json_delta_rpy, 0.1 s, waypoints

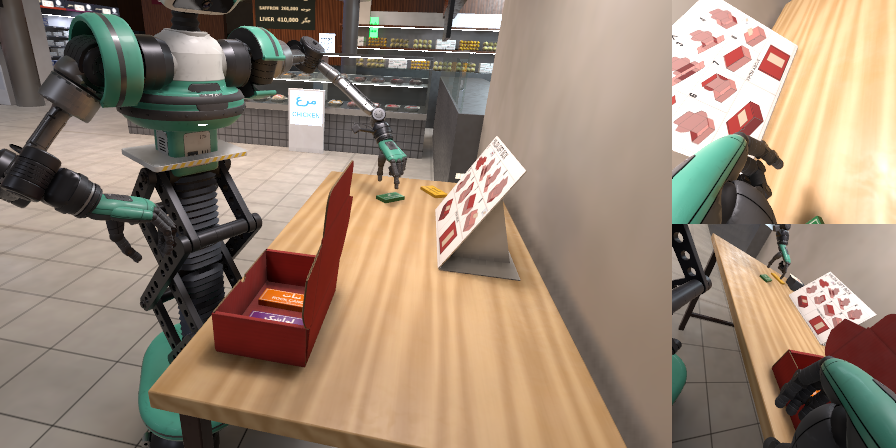R 345 -305 137, 3 21 -98, 18 96 21, 31, tips 15 24 124, 21 70 126, 4 70 125, -13 71 122, -27 72 109. L 302 543 83, 1 1 -100, -95 33 -1, 54, tips 15 0 124, 15 -94 125, 6 -44 74, -10 -41 66, -21 -39 60. Base. Camera 1034 -599 487, -59 71 -39, 76 65 4

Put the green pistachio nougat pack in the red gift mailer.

{"right": {"position": {"x": 0.5, "y": 0.6, "z": 0.0}, "thumb": {"thumb_x": 0.1, "thumb_y": -0.1, "thumb_z": -0.2}, "index": {"index_x": 0.0, "index_y": 0.3, "index_z": -0.8}, "ring": {"ring_x": 0.0, "ring_y": -0.1, "ring_z": 0.0}, "little": {"little_x": 0.6, "little_y": -1.0, "little_z": 0.0}}, "left": {"position": {"x": -21.5, "y": 43.4, "z": 1.8}, "rotation": {"roll": -0.5, "pitch": 0.4, "yaw": 2.4}, "thumb": {"thumb_x": 0.1, "thumb_y": 0.3, "thumb_z": -0.1}, "index": {"index_x": 0.0, "index_y": 0.3, "index_z": 0.0}, "middle": {"middle_x": 0.0, "middle_y": 0.4, "middle_z": -0.6}, "ring": {"ring_x": 0.0, "ring_y": -0.1, "ring_z": 0.0}, "little": {"little_x": 0.2, "little_y": 0.1, "little_z": 0.0}}, "base": {"forward": 0.0, "left": 0.4, "turn_left": 0.0}}
